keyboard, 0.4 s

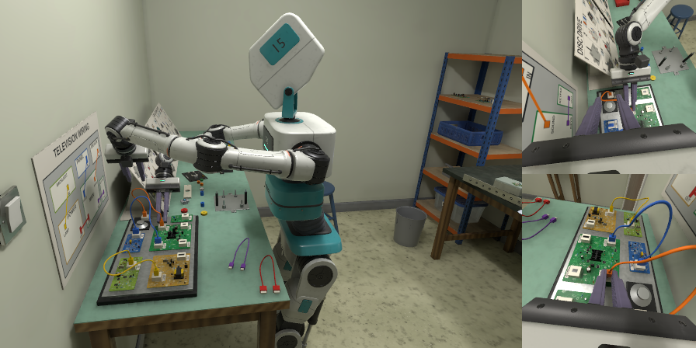R -363 651 1143, 9 70 -71, -99 -1 -14, 13. L -437 472 1128, -9 83 55, 99 -1 16, 36. Base. Camera 1565, 1 37 93, 100 -2 0

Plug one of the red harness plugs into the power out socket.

R> z13
